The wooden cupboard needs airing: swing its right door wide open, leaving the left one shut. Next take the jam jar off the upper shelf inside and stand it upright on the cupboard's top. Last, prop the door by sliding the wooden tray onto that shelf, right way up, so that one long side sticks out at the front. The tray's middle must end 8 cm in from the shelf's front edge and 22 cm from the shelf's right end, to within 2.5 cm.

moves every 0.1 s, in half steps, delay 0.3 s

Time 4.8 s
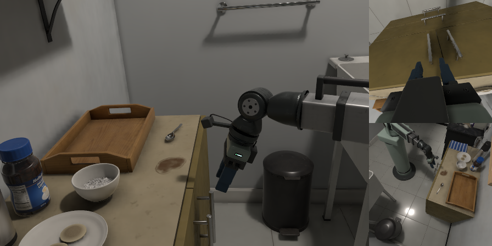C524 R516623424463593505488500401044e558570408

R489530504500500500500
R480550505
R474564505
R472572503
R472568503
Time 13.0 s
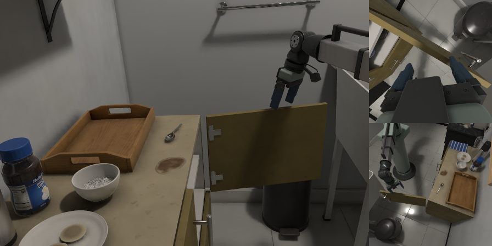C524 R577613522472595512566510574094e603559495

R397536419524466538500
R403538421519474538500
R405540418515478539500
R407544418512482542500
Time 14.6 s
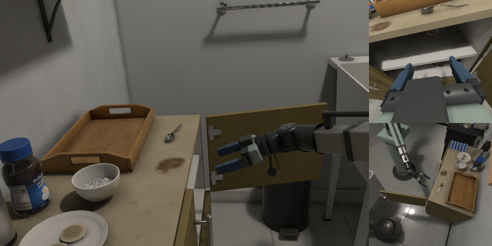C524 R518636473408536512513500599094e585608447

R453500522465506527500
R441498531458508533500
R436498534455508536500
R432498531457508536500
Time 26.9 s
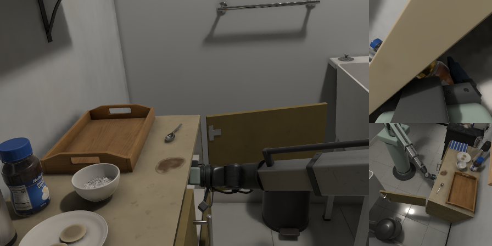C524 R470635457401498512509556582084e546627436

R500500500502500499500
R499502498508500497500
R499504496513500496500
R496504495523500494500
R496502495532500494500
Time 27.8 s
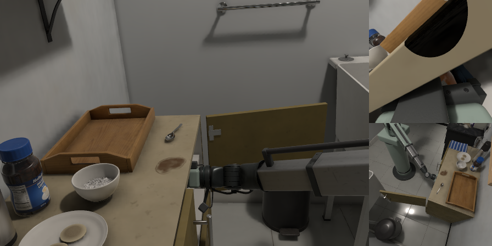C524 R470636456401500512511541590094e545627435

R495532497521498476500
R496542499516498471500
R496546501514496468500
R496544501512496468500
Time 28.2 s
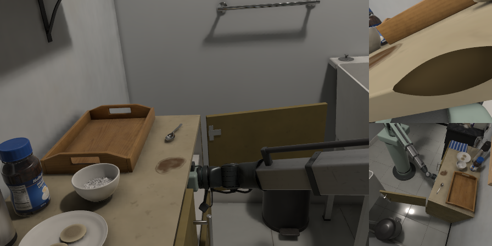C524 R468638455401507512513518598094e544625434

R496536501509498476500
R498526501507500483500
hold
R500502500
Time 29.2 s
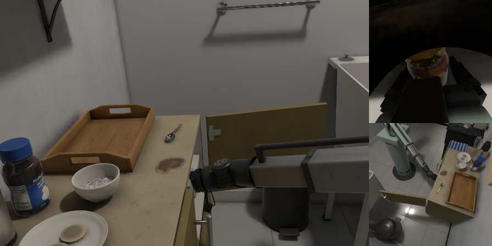C524 R467651455407534512513500599094e540623435

R500500500500500500460
R500500500500498500490
R499500498500498500490
R500500500500500500490
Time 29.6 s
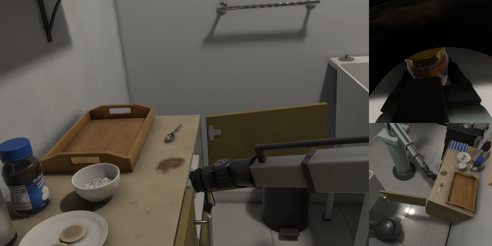C524 R467651455407534512513500599074e540623435

hold
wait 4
R512492498
R528486495
R556486492
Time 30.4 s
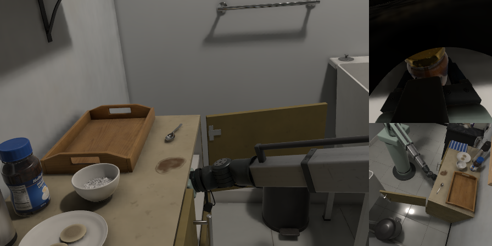C524 R467651455407534511512500599074e540623435

R583490489
R607494487
R615498484
R617494484
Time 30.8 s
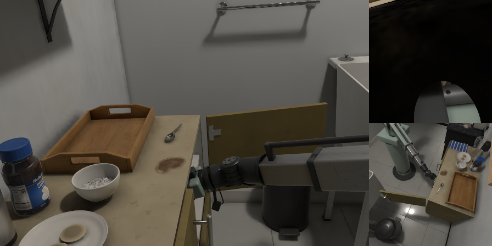C524 R476649454407534511512500599074e546621434

R611486484
R588466485
R559442488
R528412490
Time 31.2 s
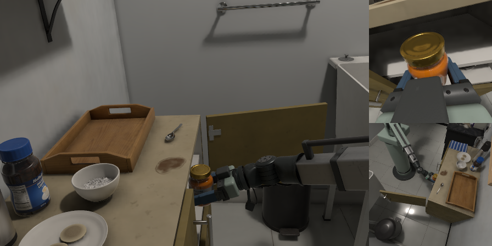C524 R500648451407534511512500599074e568620429

R508390491
R494380489
R489376485
R473392471
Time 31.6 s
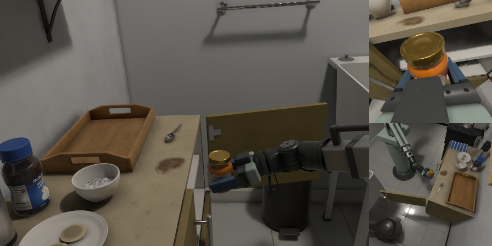C524 R511633448407534511512500599074e582608425

R456410456
R434442436
R421468423
R414488419
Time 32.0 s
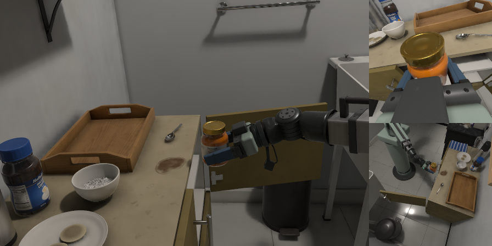C524 R507609443407535511512500599074e580588421

R410500416
R413506418
R421508421
R431508433
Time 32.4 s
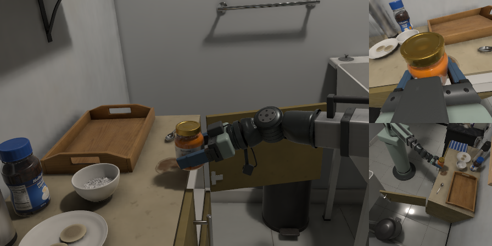C524 R489603427407534512512500599074e566581409

R447508448
R468516469
R487522486
R496524495
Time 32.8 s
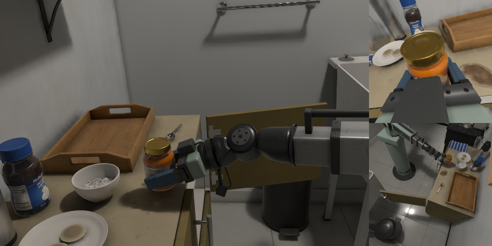C524 R473605411407534512512500599074e551583396

R500524500
R500514500
hold
hold
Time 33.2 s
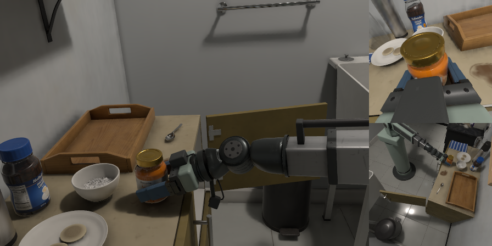C524 R470610408407534512512500599074e546587392

R500502500500500500520
hold
hold
hold
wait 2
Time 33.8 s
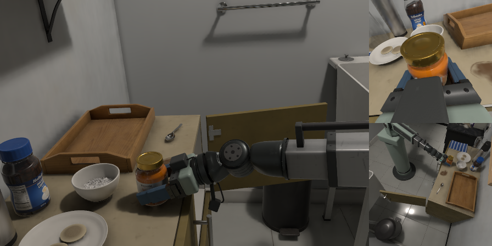C524 R470612408407534512512500599074e546589392

hold
hold
hold
hold
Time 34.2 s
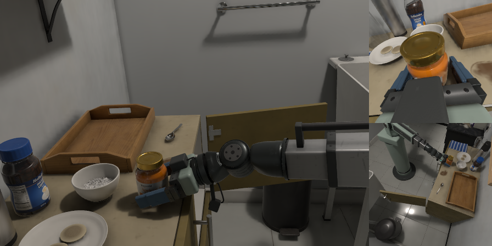C524 R470612408407534512512500599094e546589392

R510484499
R522466497
R539444495
R551426495
R558412495499500498500
R554412498499502496500
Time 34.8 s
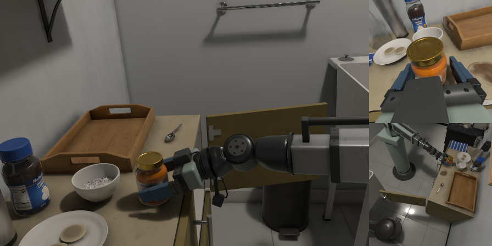C524 R473607408407534511512500599094e548586392

R536430518496508489500
R515448544493516479500
R487472574488528466500
R468486599483538457500
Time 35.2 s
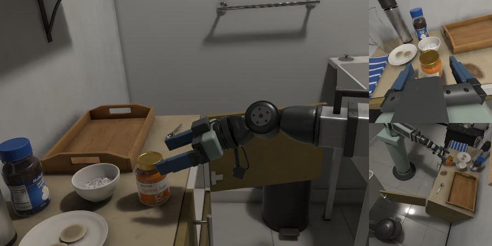C524 R485589407408537512514500599094e559570390

R459496615478546453500
R460502619473552452460
R459506617467558458460
R457510616462562462460
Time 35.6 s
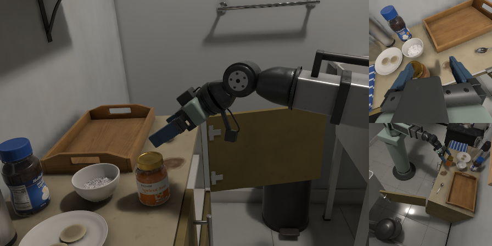C524 R483583422422557524532503595094e550554397

R459514605462564469460
R461516598461566473464
R463516595460568476500
R464514593459568480500
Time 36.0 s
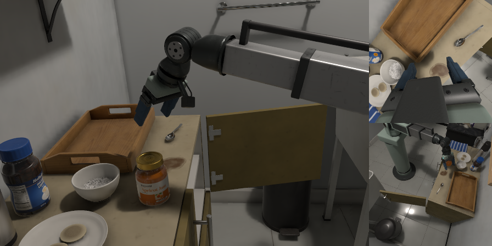C524 R473585450461587531573509567076e521540417

R465514584462564481500
R467512572467556484500
R474508555475542487500
R484504535485526492500
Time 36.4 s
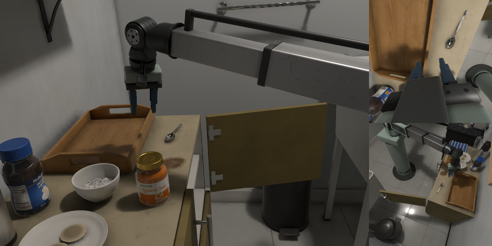C524 R465588470489598515598508520044e495536445

R493502517492514496500
hold
hold
hold
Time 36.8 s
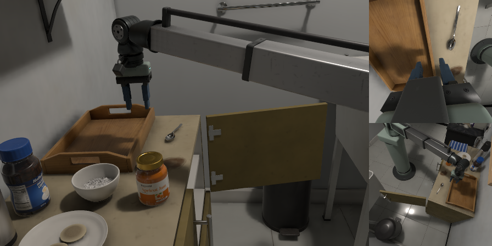C524 R461589481500600501600500492044e482536466

hold
hold
R500520500500500500494
R501540502
R501566502500498500500
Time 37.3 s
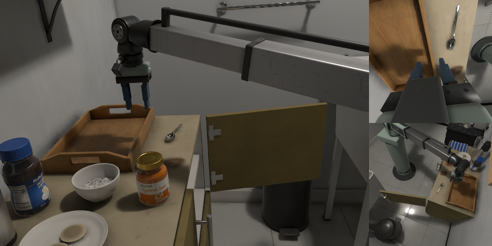C524 R461589481500600500600500491044e481536467

R503578501
R501582502
R501570502
R500560500
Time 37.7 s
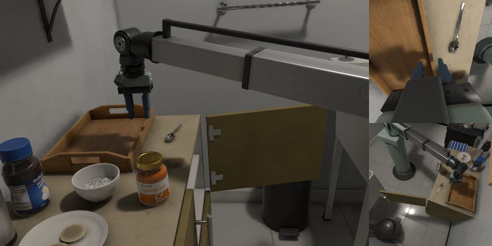C524 R461600481500600500600500492038e481543467

R500544500
R500526500
hold
hold
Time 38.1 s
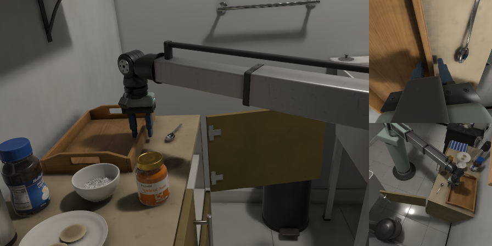C524 R461614481500600500600500492038e482557467

R500504500499500498462
hold
hold
hold
hold
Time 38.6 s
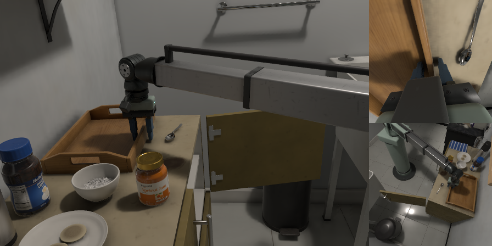C524 R461616481500600500600500492038e482559467

hold
hold
hold
hold
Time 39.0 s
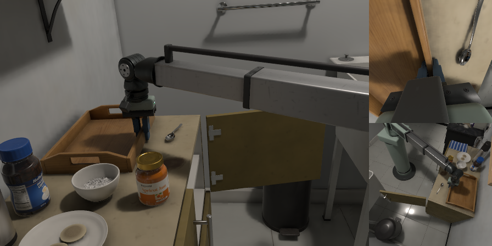C524 R461616481500600500600500492016e482559467

hold
R502492499501500502500
R502478499500500506500
R504458499501500510500
R504448499501500510500
R504452499501500510500
R502460499500500513500
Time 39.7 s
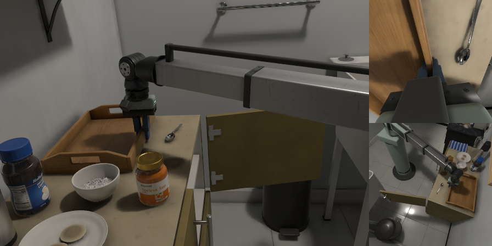C524 R461614481499600500600501491016e483558467

R502476499
R500490500
hold
hold
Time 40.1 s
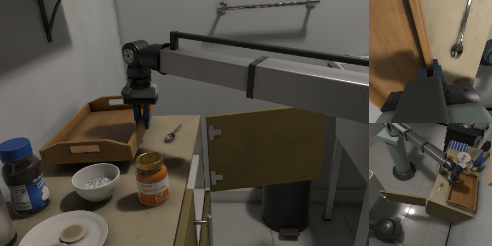C524 R462605481494600500599506492016e486550466

R510496499501500508500
R526496495
R545494491
R559496488
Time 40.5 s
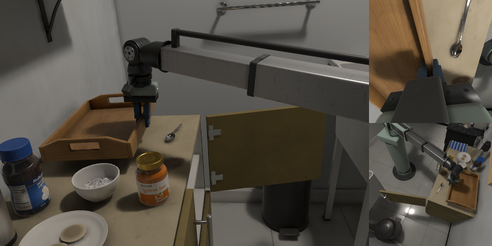C524 R462604481493600500599507492016e487549466

R580496486
R597496482
R611494477501502504500
R617494477
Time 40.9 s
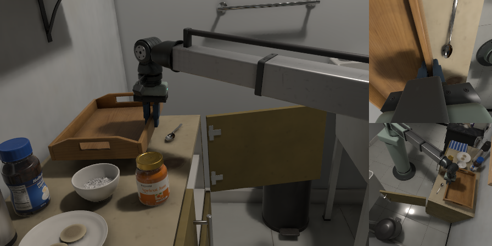C524 R471604479492600501599508492016e496549464

R617494477499502504500
R616496475499502504500
R621496476
R620498474501502504500
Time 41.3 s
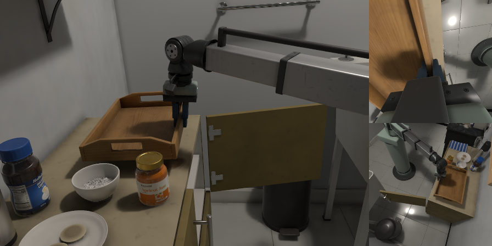C524 R494604475492600501599508491016e519549459

R619498477
R618498475499502504500
R619500477
R619500477
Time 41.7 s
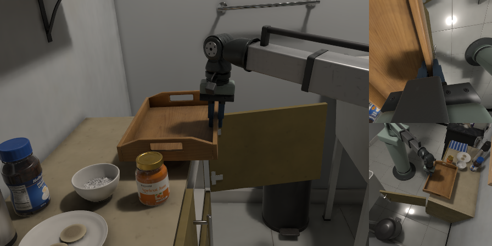C524 R520604469491600501599509490016e544550452

R614500476501502504500
R604502477
R585512482
R569526485
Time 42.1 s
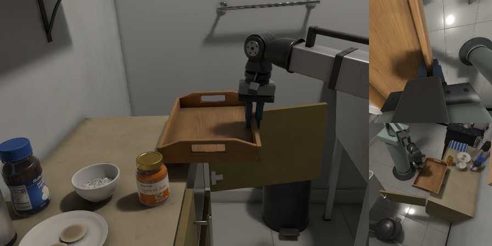C524 R546605464491600501599509489016e568551446

R547546490
R530562494
R514582497
R504600499
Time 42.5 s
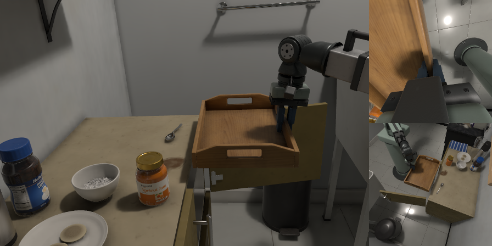C524 R566608460491600501599509488016e586554440

R498604501
R497602499
R494584500
R490564501
